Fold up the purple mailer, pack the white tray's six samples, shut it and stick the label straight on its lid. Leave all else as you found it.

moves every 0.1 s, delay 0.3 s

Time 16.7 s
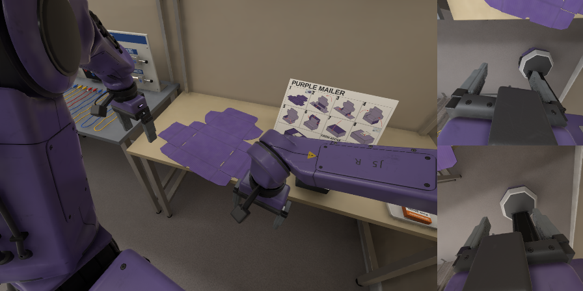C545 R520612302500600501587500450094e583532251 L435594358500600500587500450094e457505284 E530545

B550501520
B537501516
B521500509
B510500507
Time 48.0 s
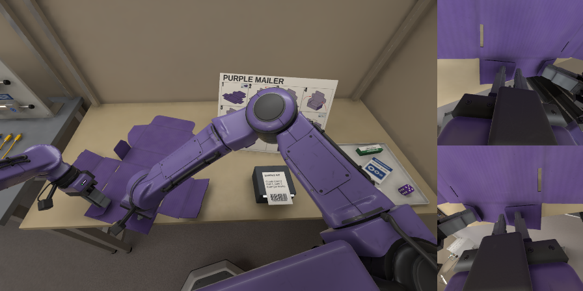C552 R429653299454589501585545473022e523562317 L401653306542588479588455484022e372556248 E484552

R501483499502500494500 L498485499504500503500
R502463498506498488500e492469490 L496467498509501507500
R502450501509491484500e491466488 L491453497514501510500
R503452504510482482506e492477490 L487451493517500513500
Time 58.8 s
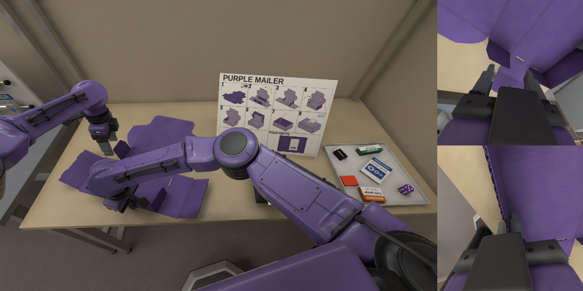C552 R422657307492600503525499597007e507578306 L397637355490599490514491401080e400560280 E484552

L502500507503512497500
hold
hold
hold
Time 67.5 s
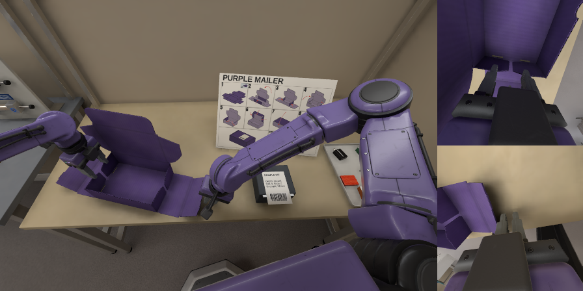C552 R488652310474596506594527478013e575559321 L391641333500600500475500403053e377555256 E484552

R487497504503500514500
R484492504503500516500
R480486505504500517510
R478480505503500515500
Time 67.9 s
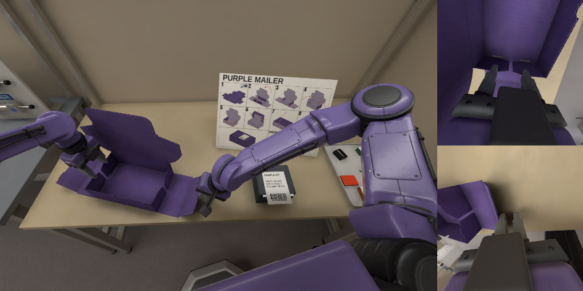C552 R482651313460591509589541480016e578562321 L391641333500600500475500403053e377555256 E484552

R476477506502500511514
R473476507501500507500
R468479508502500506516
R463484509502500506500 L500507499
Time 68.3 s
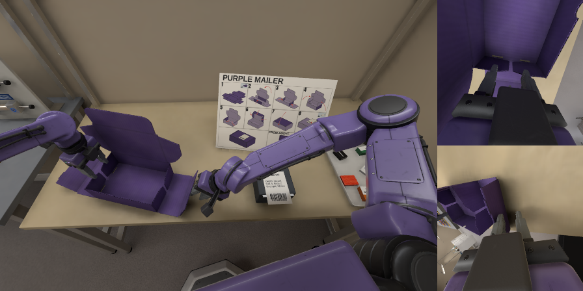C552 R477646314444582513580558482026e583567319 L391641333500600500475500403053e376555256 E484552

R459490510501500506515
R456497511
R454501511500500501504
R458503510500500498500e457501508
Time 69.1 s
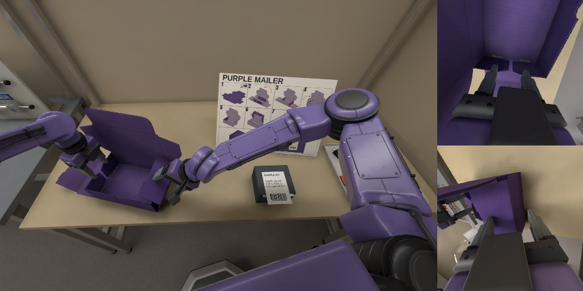C552 R451638320436575514573566484074e564567324 L391641333500600500475500403053e377555256 E484552

R492509502496500482495
R495510502496500482500
R497512501496500483500
R499513501496500483500
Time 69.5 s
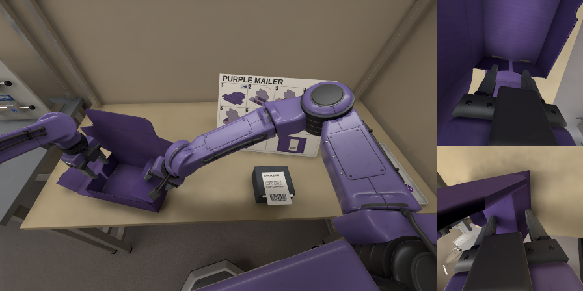C552 R444640321447584512582554482064e550562324 L391642333500600500475500403053e376556256 E484552

R499514500496500484495
R500515500497500485500
R501516500497500486496e477509494
R502516500497500487500e479510494
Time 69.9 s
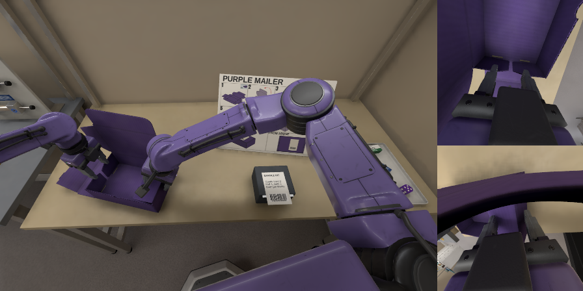C552 R443644322466594507591535480059e539560323 L391642333500600500475500403053e376556256 E484552

R503517500497500487496e479513494
R504521500497500485500
R505525500497500483491
R505520499497500486500
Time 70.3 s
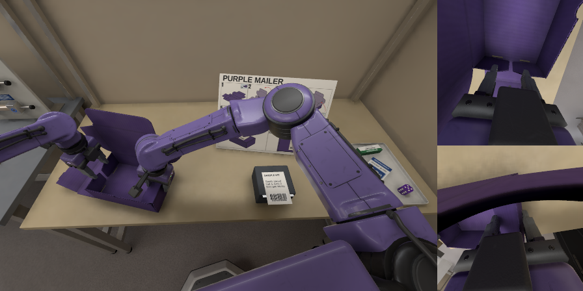C552 R444648321483598503596518479051e531562321 L391641333500600500475500403053e376556256 E484552

R504513499498500492486
R505506499
R504503500500500498490
R504501500500500498490
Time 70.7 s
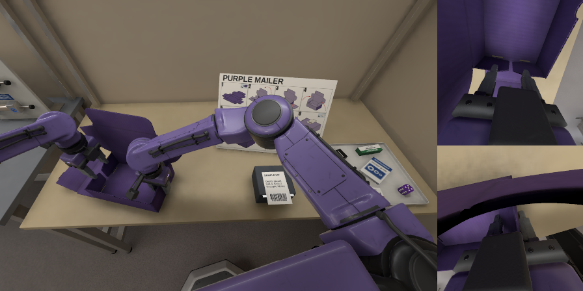C552 R445655321501600500598499478038e522567317 L391641333500600500475500403053e377556256 E484552

R502500501500500498490
R501500501500500498491
R501500501499500498492
R501500501499500498492
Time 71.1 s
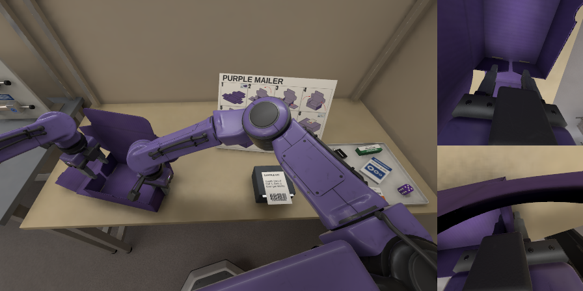C552 R447656321502600500598498479019e522567317 L391641333500600500475500403053e376556256 E484552

R500500501500500498493
R500501501500500498493
R500501501500500498493
hold
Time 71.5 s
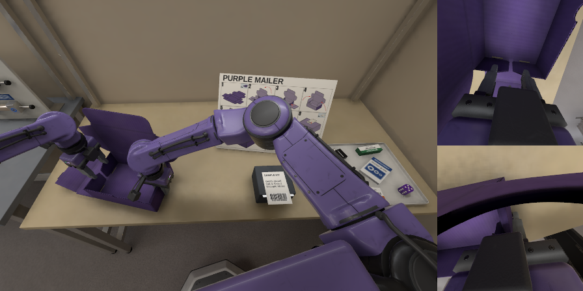C552 R447656321502600499598498479014e522566318 L391641333500600500475500403053e376556256 E484552

hold
hold
hold
hold
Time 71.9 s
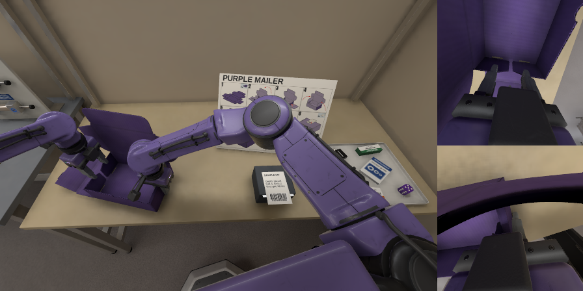C552 R447656321502600500598498479013e522566317 L391641333500600500475500403053e376556256 E484552

hold
hold
R501500507510500497507e493493496
R502498513521500495500e487484491
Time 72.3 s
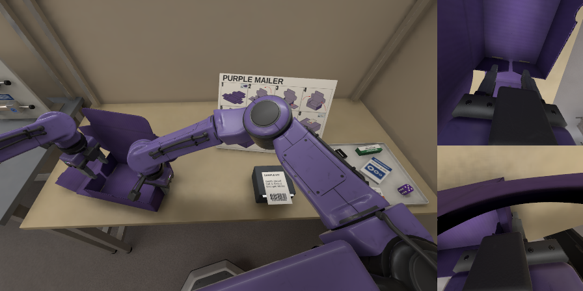C552 R447656321502600500598498479012e522566317 L391641333500600500475500403053e376556256 E484552

R503496518530500494507
R503495519532500494507
R503494519532500494500
R503494518531500495500e474486479
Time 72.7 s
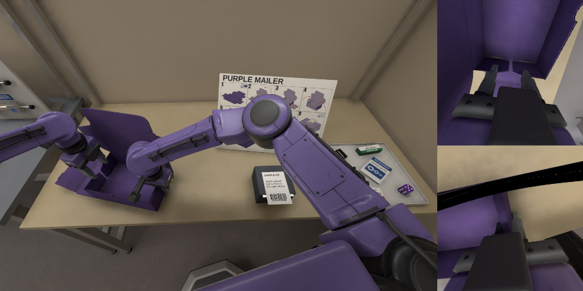C552 R448655322504600508598498479014e521564316 L391641333500600500475500403053e376556256 E484552

R503500513522501497507e482499487
R502508508514501498500e492511496
R502513503e495517500
R501514502e497517501
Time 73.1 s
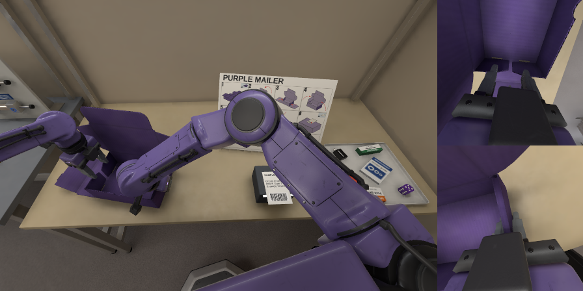C552 R449653328510590543598499480014e512557310 L391641333500600500475501403053e377556256 E484552

R501515501e498516501
R501516501e498516501
hold
hold
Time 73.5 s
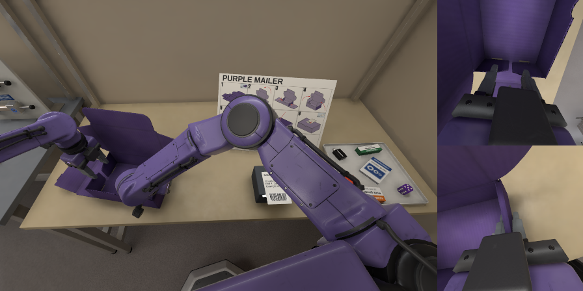C552 R449654330510585552598501480014e511560310 L391641334500600501475501403053e376556257 E484552

hold
R501514502502501498510
R501514502502501498509
R501513502
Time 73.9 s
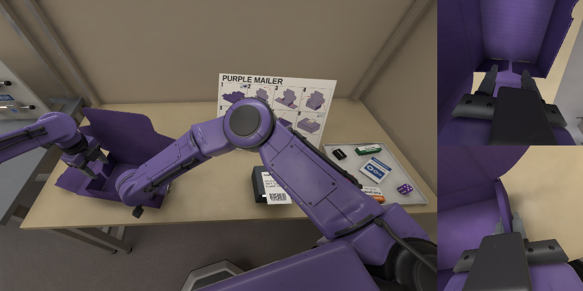C552 R448655330510585552598501479015e512562312 L391641334500600500475500403053e376556257 E484552

hold
R502512502503501497500
R505513502502505491500
R509513500500508486506e482519489
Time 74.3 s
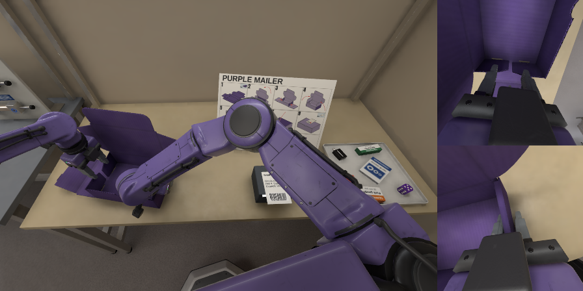C552 R448655330510585551598501479024e512562312 L391641334500600500475500403053e376556257 E484552

R508513500500508486500e484522490
Re488517492
hold
hold
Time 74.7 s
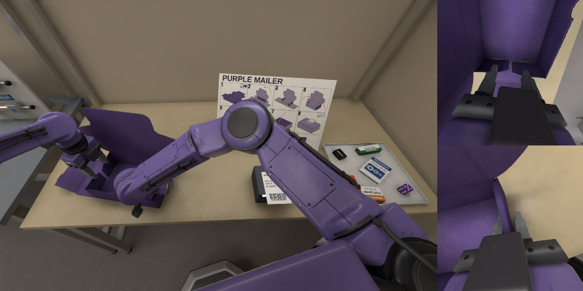C552 R450655329517585549597495476026e510563311 L391641334500600501475501403053e376556257 E484552

hold
R500511503504502497497
R498503504505500501500
R496495504505497505497
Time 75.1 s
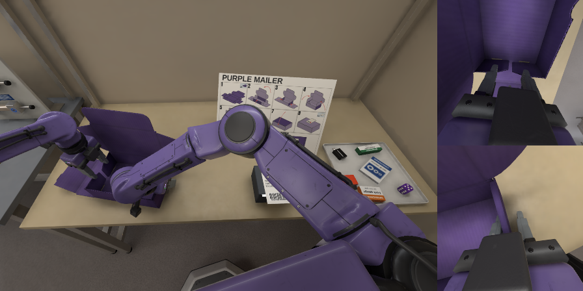C552 R450655329522585547596490474030e509565310 L391641334500600500475500403053e376556257 E484552

R496494504505497505500
hold
R499499500502500500500
R499500500
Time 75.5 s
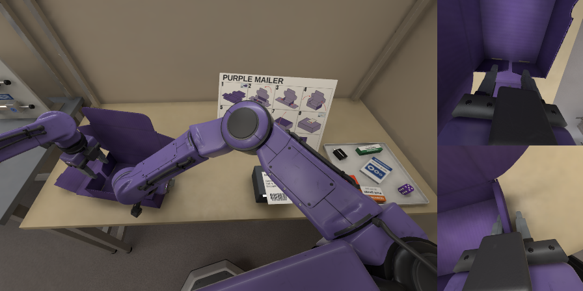C552 R450653329516585550597495476026e511563310 L391641333500600500475500403053e376556256 E484552

hold
R499501501500500499497
R500501501500500500497
hold
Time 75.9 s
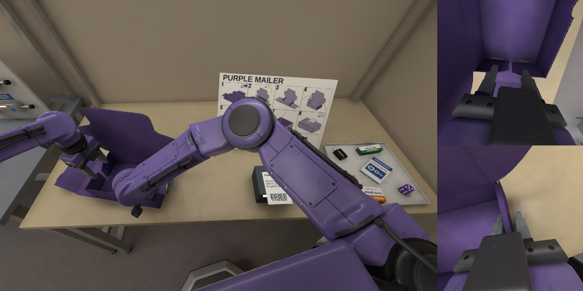C552 R450652329515584552597497477026e512561310 L391641333500600500475500403053e376556256 E484552

hold
R499501500
hold
R499501500498500500500
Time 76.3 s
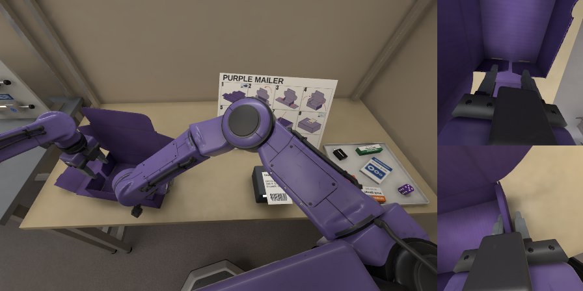C552 R450653329515584552597497477023e512561310 L391641333500600500475500403053e376556256 E484552

R497501497489499502500e514505510
R495501494480498505500 L498505500500498500500
R494500491472497507500 L493492499499491499500
R494499490470497508500e532517519 L487479496499482499524
R494498489469497508500 L487476492498472497500
R495497489471497508500 L493484486497466496514
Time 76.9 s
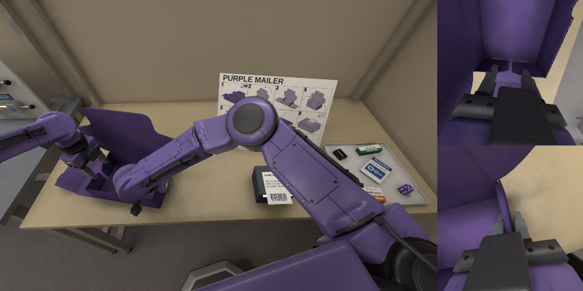C552 R449653328513589544597497478023e515563313 L391641333500600500476500403053e377556256 E484552

R496498492479498506500 L498494483496463495495
R498499497489499504495 L500499482495462495495
L500500483495462495495e495496487
R502500500500499500495 L500500482495462495500e494497485
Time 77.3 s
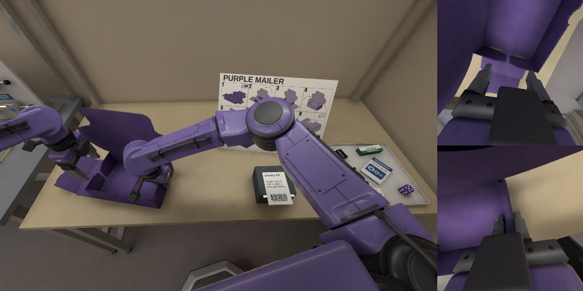C552 R448652324503599510598499482023e525569318 L387635330503600499504498400075e376552252 E484552

R511500500500497500500 L500499482496462495495
R522500501500495500496 L500499482496462495500
R531500503500494500500e528498510 L500499482495462495495
R534500503500493500496 L501499483495462495500e494496482
